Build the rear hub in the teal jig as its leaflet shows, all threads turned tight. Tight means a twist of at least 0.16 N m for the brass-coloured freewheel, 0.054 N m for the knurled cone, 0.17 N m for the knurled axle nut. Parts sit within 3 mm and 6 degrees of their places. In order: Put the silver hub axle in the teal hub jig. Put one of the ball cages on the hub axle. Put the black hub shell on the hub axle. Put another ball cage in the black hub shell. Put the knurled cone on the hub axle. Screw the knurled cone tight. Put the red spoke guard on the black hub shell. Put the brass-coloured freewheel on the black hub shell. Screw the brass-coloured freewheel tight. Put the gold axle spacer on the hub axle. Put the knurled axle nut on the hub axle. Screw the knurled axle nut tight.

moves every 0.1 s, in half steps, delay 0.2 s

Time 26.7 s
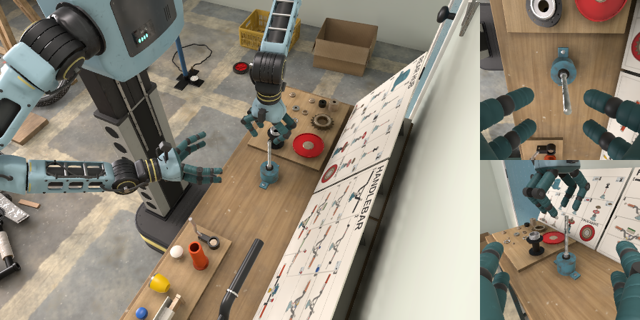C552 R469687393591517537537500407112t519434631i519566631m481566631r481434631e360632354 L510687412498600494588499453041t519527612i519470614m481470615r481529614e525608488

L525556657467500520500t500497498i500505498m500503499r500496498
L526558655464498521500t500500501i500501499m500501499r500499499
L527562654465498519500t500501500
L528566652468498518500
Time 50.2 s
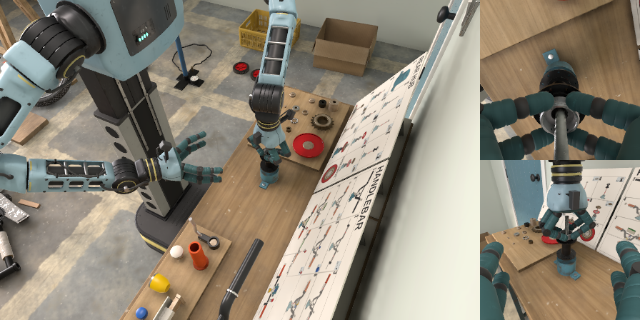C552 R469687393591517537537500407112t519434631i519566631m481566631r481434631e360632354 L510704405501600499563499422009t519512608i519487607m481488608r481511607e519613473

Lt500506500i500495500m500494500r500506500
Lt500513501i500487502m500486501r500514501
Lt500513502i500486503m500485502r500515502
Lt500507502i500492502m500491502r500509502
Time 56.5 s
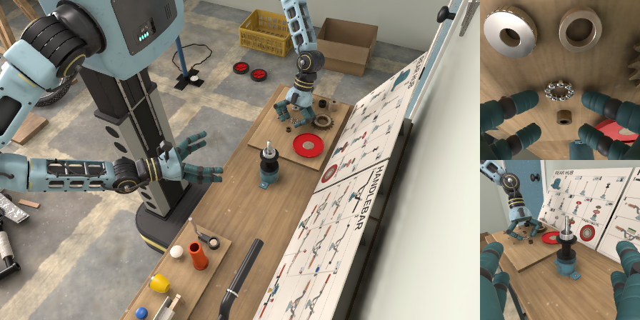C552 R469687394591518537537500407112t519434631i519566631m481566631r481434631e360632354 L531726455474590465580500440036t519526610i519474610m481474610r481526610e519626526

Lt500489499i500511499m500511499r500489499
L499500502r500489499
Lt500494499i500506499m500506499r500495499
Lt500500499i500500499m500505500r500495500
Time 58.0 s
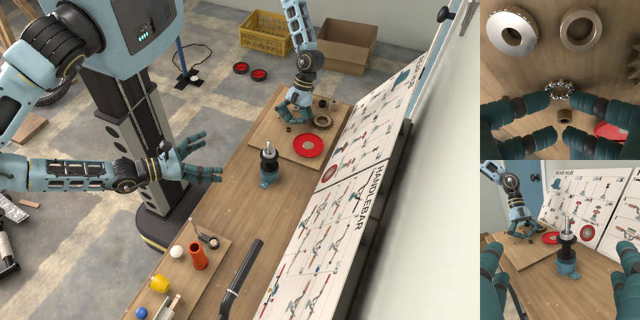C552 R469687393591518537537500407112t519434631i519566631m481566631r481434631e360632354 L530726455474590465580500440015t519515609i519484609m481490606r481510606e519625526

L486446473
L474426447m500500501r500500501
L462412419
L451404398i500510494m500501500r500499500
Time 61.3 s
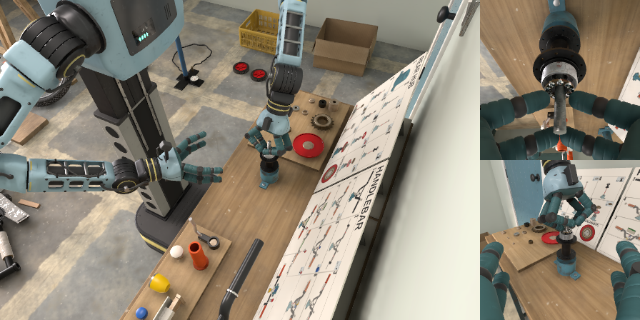C552 R469687393591518537537500407112t519434631i519566631m481566631r481434631e360632354 L506696401474590465580500440015t519515610i519484610m481492605r481508606e524616490

L498502503
L499504502m500501500r500499500
L501508503
L501510503
L498512503
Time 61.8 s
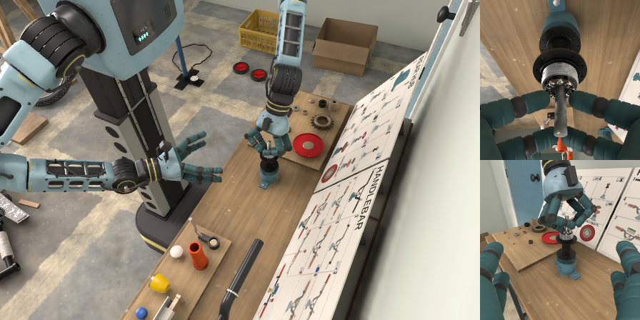C552 R469687393591518537537500407112t519434631i519566631m481566631r481434631e360632354 L506697401474590465580500440015t519515610i519484610m481491605r481509606e524616490

L498512503
L499498502
L501498503r500499499
Lt500494497i500509494
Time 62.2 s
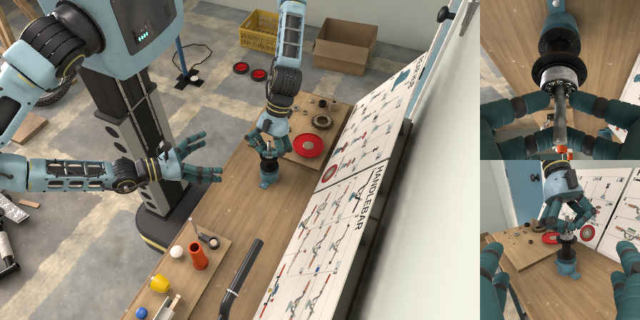C552 R469687393591517537537500407112t519434631i519566631m481566631r481434631e360632354 L506698401474590465580499440015t519515609i519484609m481492605r481508606e524617490

hold
hold
hold
Lt500496498i500506496
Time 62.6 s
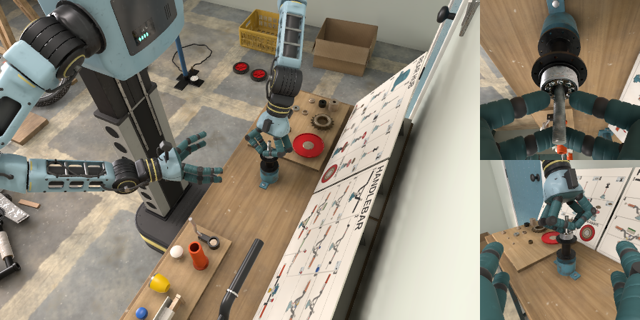C552 R469687393591518537537500407112t519434631i519566631m481566631r481434631e360632354 L506698401474590465580500440015t519515609i519484609m481492605r481507605e524617490

Lt500499499i500502499
L498498503t500502500i500498500m500498500r500502500
Lt500504500i500496500m500496500r500504500
Lt500507500i500493500m500491501r500509501
Lt500510502i500491502m500486504r500515504
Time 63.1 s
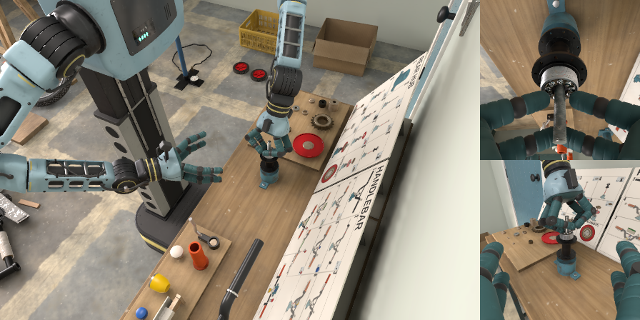C552 R469687393591518537537500407112t519434631i519566631m481566631r481434631e360632354 L506697401474590465580500440016t519516609i519483609m481491605r481508605e524617490

Lt500507501i500494501m500487504r500514504
Li500496501
Lm500495502r500505502
Lm500497501
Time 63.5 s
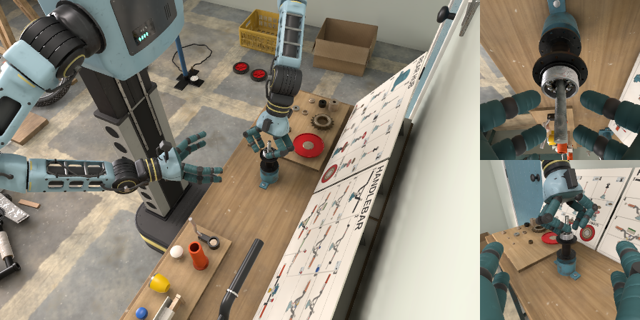C552 R469687393591517537537500407112t519434631i519566631m481566631r481434631e360632354 L506697401474590465580500440034t519525611i519475610m481478609r481522609e524617490

hold
L499498502
L499492502r500501500
L499474502
L501452503
L501426505
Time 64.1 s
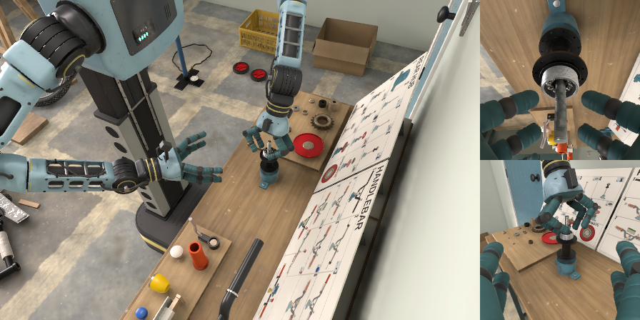C552 R469687393591517537537500407112t519434631i519566631m481566631r481434631e360632354 L506697401474590465580500440036t519526610i519474610m481474610r481525610e524617490

L512422519502502501500
L535448554505508499500
L559484589509516493500
L574514617513524489500
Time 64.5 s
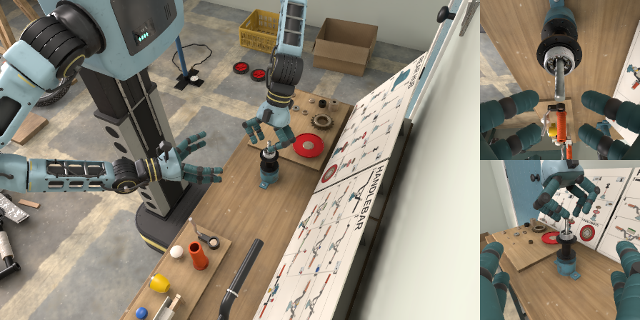C552 R469687393591517537537500407112t519434631i519566631m481566631r481434631e360632354 L507687401474590465580500440036t519526610i519474610m481474610r481526610e525612493

L583530629515528486500
L586538633516532484500
L585542635519536481500e497496563
L585546635520538479500e496494554
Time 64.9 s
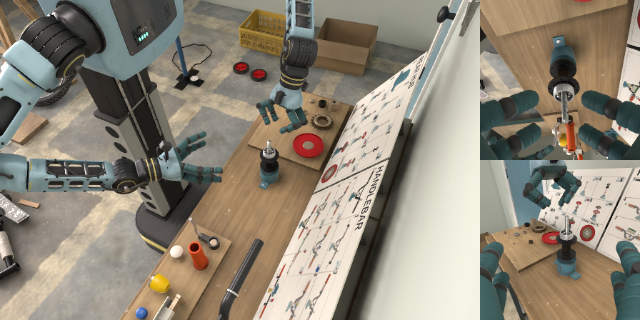C552 R469687393591517537537500407112t519434631i519566631m481566631r481434631e360632354 L518687418476593473573499432036t519526610i519474610m481474610r481526610e527609505

L585548635519538476500e493496554
L585552635516536477500e491498553
L585554635516536477500
L585558635514534476500
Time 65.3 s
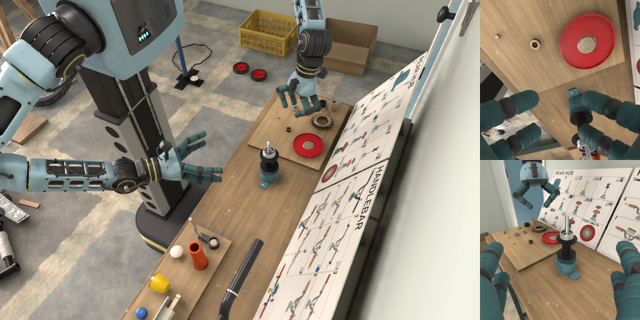C552 R469687393591518537537500407112t519434631i519566631m481566631r481434631e360632354 L532694440482597486557499418036t519526610i519474610m481474610r481526610e526609515

L583560629512532477500
L575562620510526480500
L563562601507520485500
L542560570506512490500
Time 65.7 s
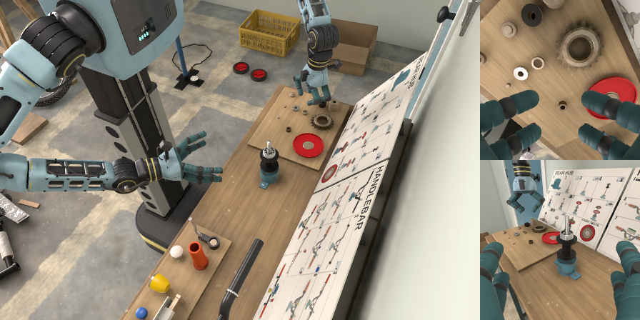C552 R469687394591518537537500407112t519434631i519566631m481566631r481434631e360632354 L546704462493600496540499408036t519526610i519474610m481474610r481526610e524610524

L522550537
L509532517502504497500
hold
L499504502
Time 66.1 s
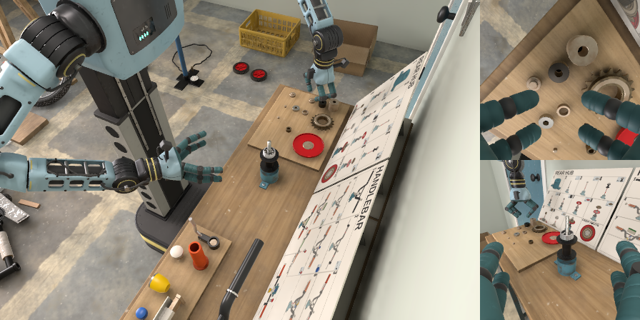C552 R469687394591518537537500407112t519434631i519566631m481566631r481434631e360632354 L555714475499600500532500405036t519526610i519474610m481474610r481526610e522613527

hold
hold
L499520502
L500540500499500497500
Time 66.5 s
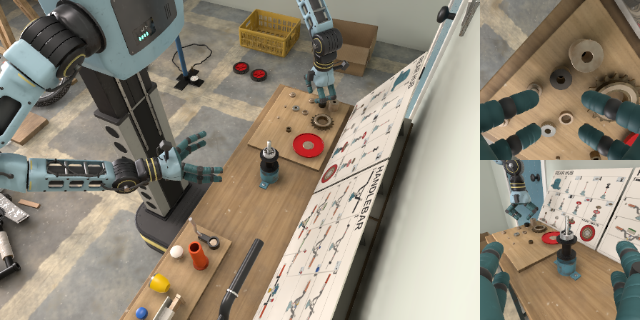C552 R469687394591518537537500407112t519434631i519566631m481566631r481434631e360632354 L555716475499600500531500405036t519526610i519474610m481474610r481526610e522614527

L500552500
L500548500
L499532502
hold
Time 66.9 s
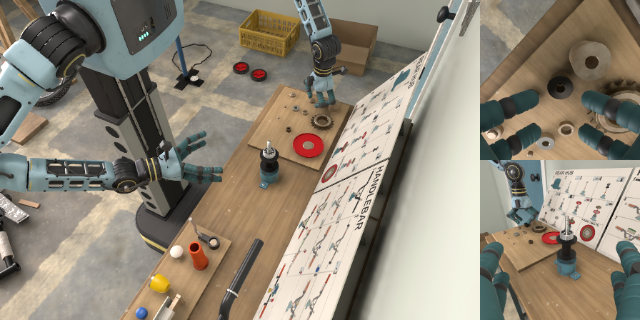C552 R469687394591518537537500407112t519434631i519566631m481566631r481434631e360632354 L555722475500600500531500405036t519526610i519474610m481474610r481526610e522617524

hold
hold
hold
Lt500490499i500510499m500511499r500489499
hold
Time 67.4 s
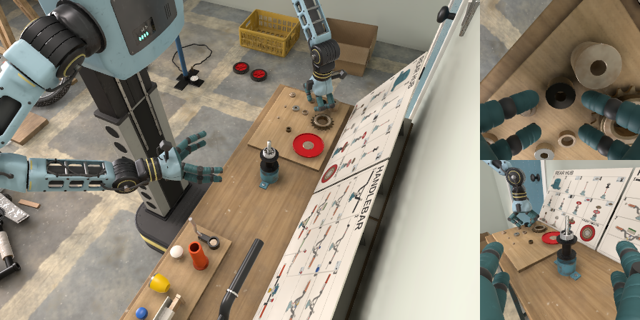C552 R469687394591518537537500407112t519434631i519566631m481566631r481434631e360632354 L555725475500600500531500405036t519526610i519474610m481474610r481526610e522619523

Lt500490499m500510499r500488499
Lt500499499i500506499m500506499r500495499
Lt500499499i500502498m500501499r500499499
Lt500497497i500505496m500503497r500498497
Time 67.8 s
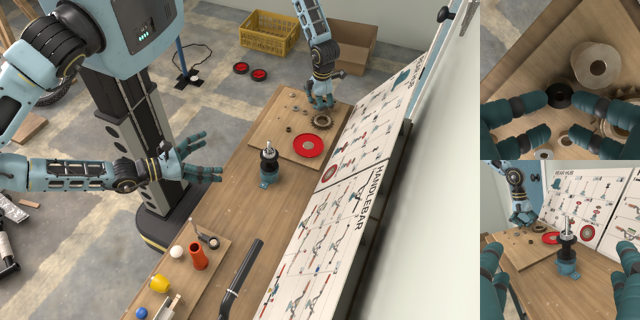C552 R469687394591518537537500407112t519434631i519566631m481566631r481434631e360632354 L555725475501600500531499405019t519517610i519482610m481485609r481515609e522619523

L497496501i500504497m500502498r500498498
L497490501t500496498i500504498
L494476494500494500500i500504498m500502499r500498499e504482500
L488456481500488500500t500497499i500505498m500502499r500498499
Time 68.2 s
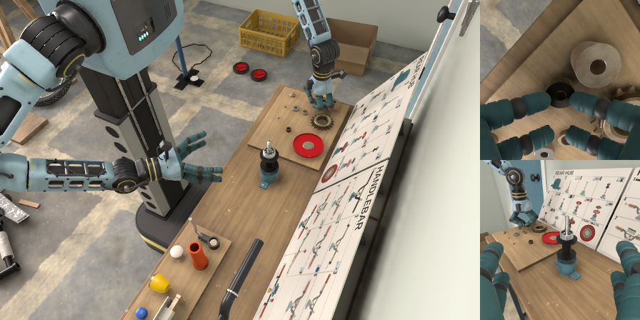C552 R469687394591518537537500407112t519434631i519566631m481566631r481434631e360632354 L555725475500600500531500405015t519516608i519484608m481487607r481513607e522619523

L472438453500470500500t500496499i500506497m500503499r500497499
L456426418500446500500t500496498i500507496m500503499r500497499
L442420391500420500500t500495498i500508496m500503499r500497499
L436420373499402502500t500494497i500509495m500503499r500497499
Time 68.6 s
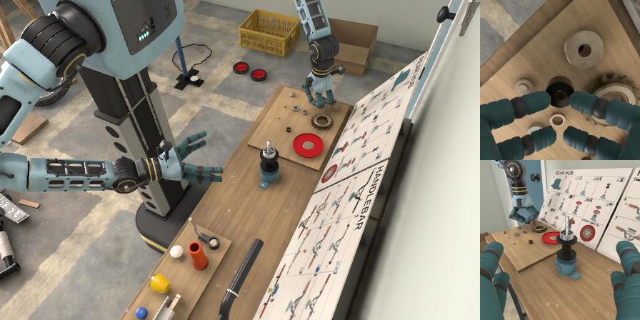C552 R469687394591518537537500407112t519434631i519566631m481566631r481434631e360632354 L553717471501600500541499409015t519515609i519484609m481490606r481510606e523615524

L437424371499390502500t500493496i500510494m500503498r500497498
L440430378499384502500e513480424
L445434385499382502500
L447436391499382502500
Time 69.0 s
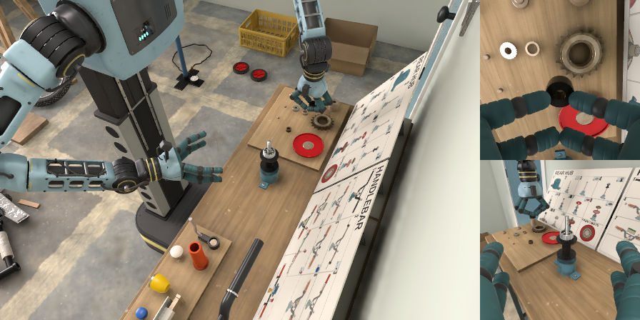C552 R469687393591518537537500407112t519434631i519566631m481566631r481434631e360632354 L543705450501600500583499444015t519515609i519484609m481493605r481507605e525611516

L447438394499380502500
L446438395499380502500
L445440394499382502500
L439438391499382502500
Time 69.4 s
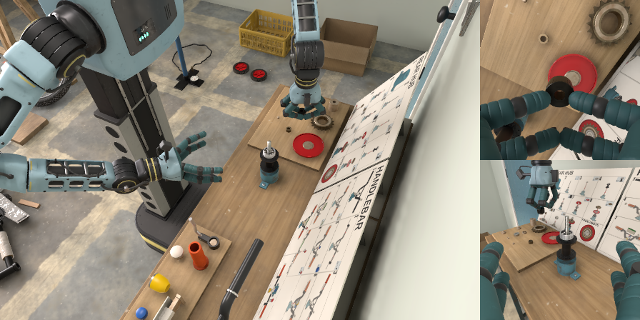C552 R469687393591518537537500407112t519434631i519566631m481566631r481434631e360632354 L535694431501600500600499510015t519515609i519484609m481493605r481507604e527608503

L436440389500390500500e478480401
L432446389500402500500
L438464405498422499500
L452488432498448499500
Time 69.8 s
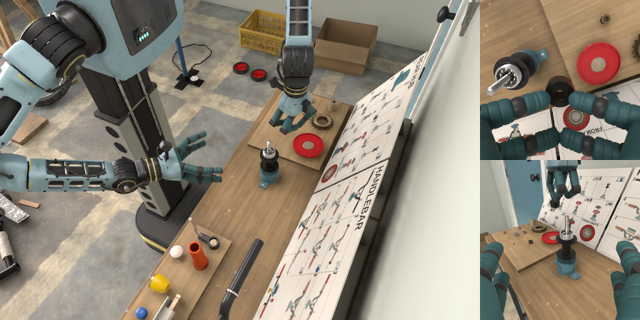C552 R469687393591518537537500407112t519434631i519566631m481566631r481434631e360632354 L525684413500600501573499569014t519515609i519484609m481493605r481507604e525606488

L472504462497470501500
hold
hold
hold
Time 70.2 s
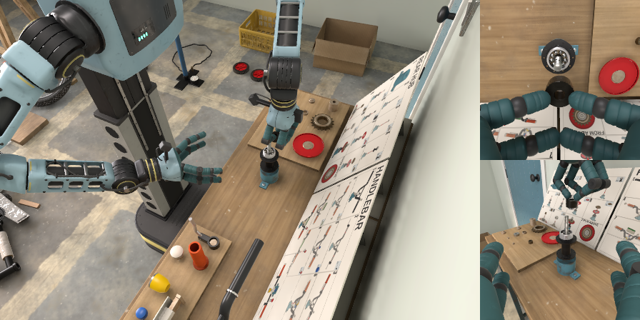C552 R469687393591517537537500407112t519434631i519566631m481566631r481434631e360632354 L518682401500600501549499587014t519515609i519484609m481493605r481507604e520605475

hold
hold
Li500511493m500502500
hold
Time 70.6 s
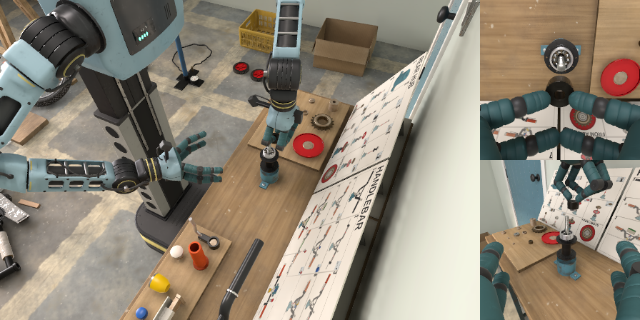C552 R469687393591517537537500407112t519434631i519566631m481566631r481434631e360632354 L518682401500600500548500588014t519515609i519484609m481493605r481507604e520606475

L500500504
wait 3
L497498505
L493500508
L489502510
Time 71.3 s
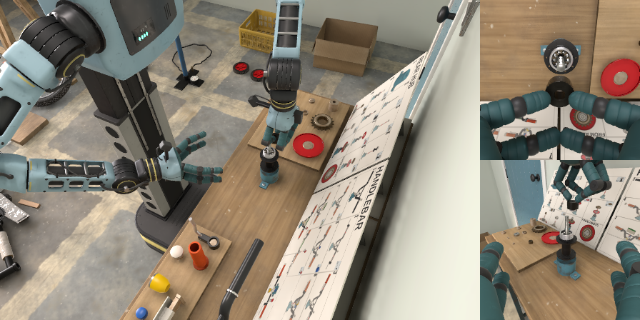C552 R469687393591517537537500407112t519434631i519566631m481566631r481434631e360632354 L518682401500600500548500588014t519515609i519484609m481494605r481507604e520606475

L488502512498500499500
L487504511
L487502511
L488504509
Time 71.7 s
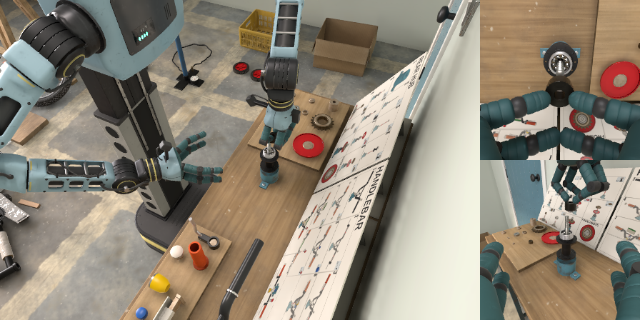C552 R469687393591517537537500407112t519434631i519566631m481566631r481434631e360632354 L516683402500600499548500588014t519515609i519484609m481494605r481507604e520606476

L490504508
L493506508
L496506507
L498506503
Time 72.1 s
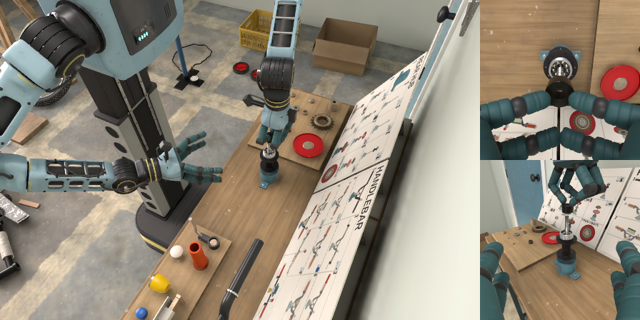C552 R469687393591517537537500407112t519434631i519566631m481566631r481434631e360632354 L514684403501600499548501588014t519515609i519484609m481494605r481507604e521606477

L498506503
L499506502
L498506503
L499506502
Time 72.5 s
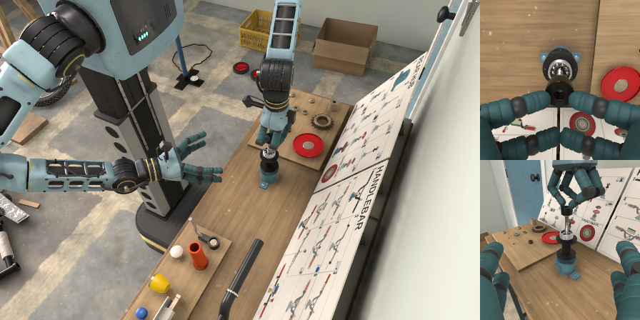C552 R469687393591518537537500407112t519434631i519566631m481566631r481434631e360632354 L514685403501600499548501588014t519515609i519484609m481494605r481507604e521607477

L501508503498500499500
L501508503
L500510504
L498512503
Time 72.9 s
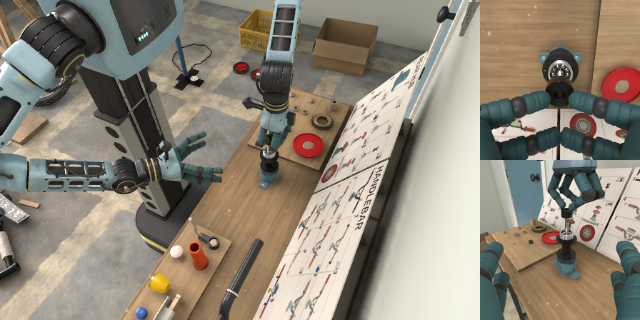C552 R469687393591518537537500407112t519434631i519566631m481566631r481434631e360632354 L514686403501600499548501588014t519515609i519484609m481494605r481507604e521607476

L498514503
L499514502
L501514503
L500512504
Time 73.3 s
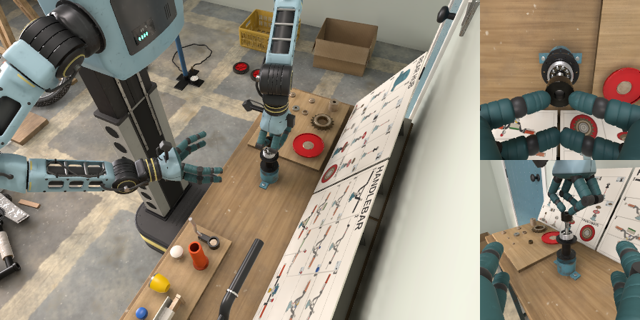C552 R469687393591517537537500407112t519434631i519566631m481566631r481434631e360632354 L514689403501600499548501588014t519515609i519484609m481494605r481507604e521608476

L498512503t500494497i500512492m500501499r500498500
L498512503
L499514502
L499514502
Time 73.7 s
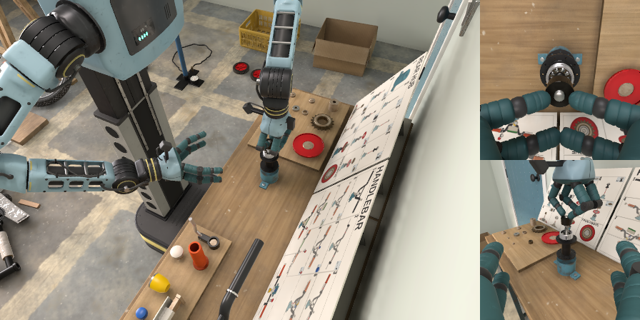C552 R469687393591518537537500407112t519434631i519566631m481566631r481434631e360632354 L514691403501600499548501588014t519515609i519484609m481494605r481507605e520610476

L499514502
L500514504i500510492m500501499r500499499
L500514504i500510493
L500514504
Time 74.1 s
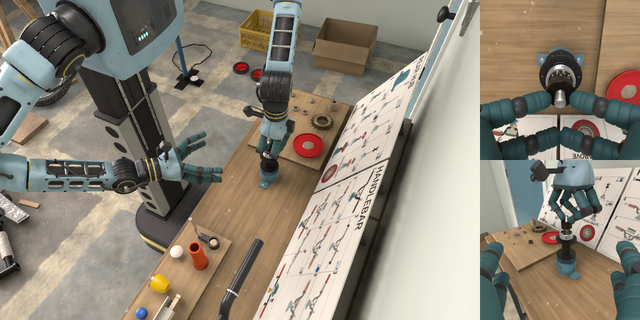C552 R469687393591518537537500407112t519434631i519566631m481566631r481434631e360632354 L514694403501600499548501588014t519516610i519485609m481493605r481507605e520611476

L498512503
L498512503i500509494
L499512502
L498498503
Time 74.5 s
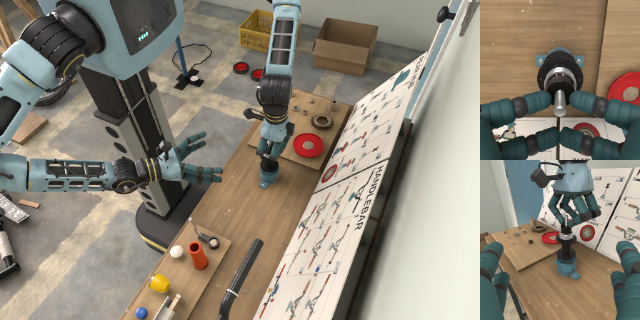C552 R469687393591518537537500407112t519434631i519566631m481566631r481434631e360632354 L514696403501600499548501588014t519515610i519485609m481493605r481507605e520612475

L500498504
hold
L501498503
hold
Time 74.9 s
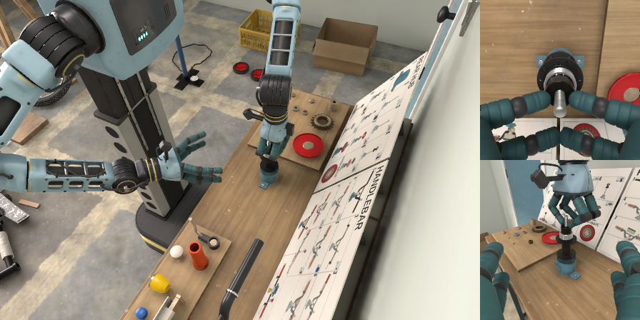C552 R469687393591517537537500407112t519434631i519566631m481566631r481434631e361632354 L514696403501600499548501588014t519515609i519484609m481493605r481507605e520613475

hold
L499500502500502500500
L497500501500510500500
L495500497500536500500
L491500492500568500500
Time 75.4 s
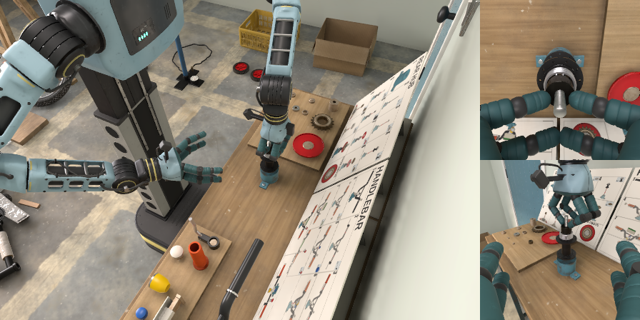C552 R469687393591517537537500407112t519434631i519566631m481566631r481434631e360632354 L514696403501600499549501587014t519515610i519484609m481493605r481507605e520613475

L487500490500602500500
L483500490500624500500
L479500492500638500500
L477500496498642499500
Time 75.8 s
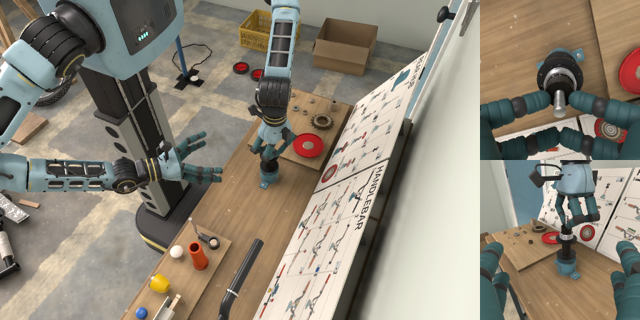C552 R469687393591518537537500407112t519434631i519566631m481566631r481434631e360632354 L513696402500600499580501561014t519515610i519484609m481493605r481507605e519613474

L477500500497644501500
L476500504499644502500
L478500510500644500500
L479500515500644500500
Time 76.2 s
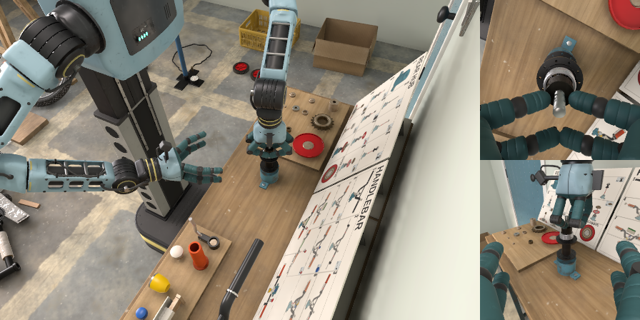C552 R469687393591517537537500407112t519434631i519566631m481566631r481434631e360632354 L510696401499600499600501494014t519515609i519484609m481493605r481507605e518613472

L483500520500644500500
L487500522500644500500
L490500524500644500500
L494500525500644500500
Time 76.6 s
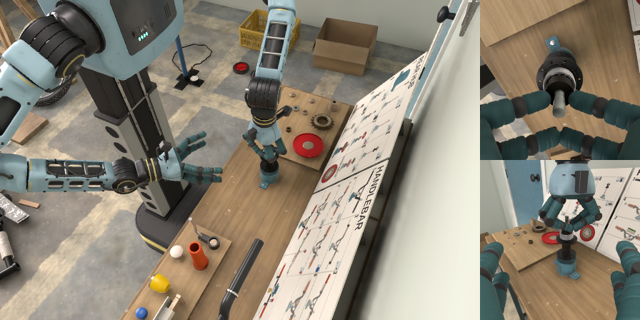C552 R469687393591517537537500407112t519434631i519566631m481566631r481434631e361632354 L506696402498600500562501422014t519515609i519484609m481493605r481507605e518613473

L501500526500644500500e507488511
L506500525500644500500e507488511
L510500522500644500500e507488511
L514500520502644501500
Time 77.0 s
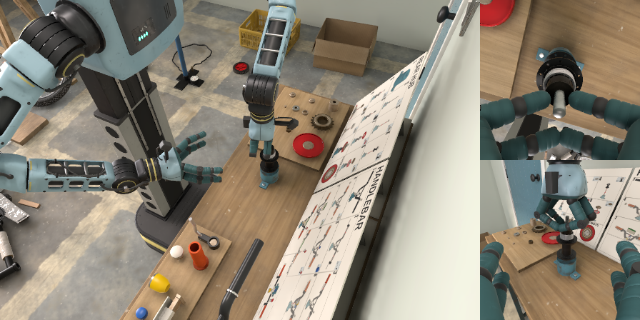C552 R469687393591517537537500407112t519434631i519566631m481566631r481434631e361632354 L505696406499600501474501403014t519515609i519484609m481493605r481507605e519612475

L516500516502646501500
L520500514500646500500
L522500511500644500500
L522500506500644500500
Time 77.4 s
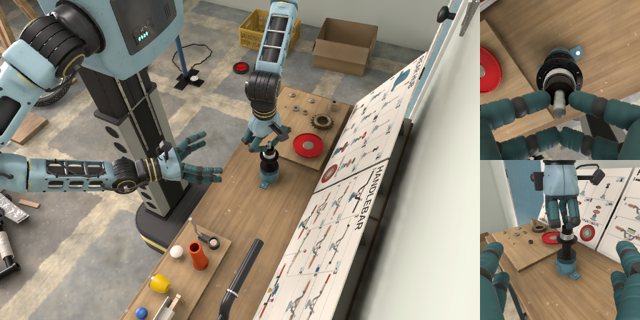C552 R469687393591517537537500407112t519434631i519566631m481566631r481434631e361632354 L507696409500600502416501446014t519515609i519484609m481493605r481507605e521610477

L522500499500644500500
L520500494500644500500
L518500490500644500500
L514500488500642500500
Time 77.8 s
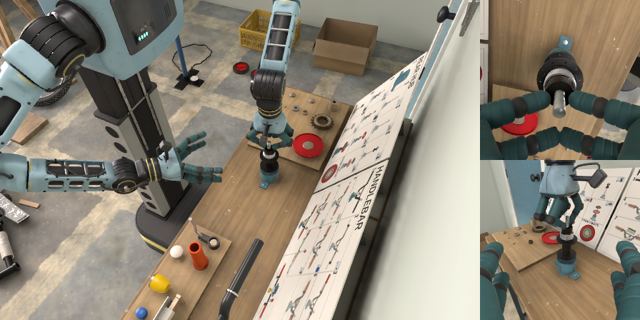C552 R469687393591517537537500407112t519434631i519566631m481566631r481434631e361632354 L511696410501600501407501536014t519515609i519484609m481493605r481507605e521609478

L513500487500632500500
L508500486500612500500
L505500491498576499500
hold
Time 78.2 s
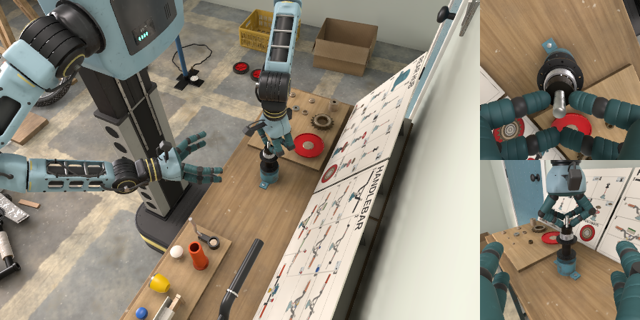C552 R469687393591518537537500407112t519434631i519566631m481566631r481434631e361632354 L514696407501600500460501592014t519515609i519484609m481493605r481507605e521610477

hold
hold
Li500511493
hold
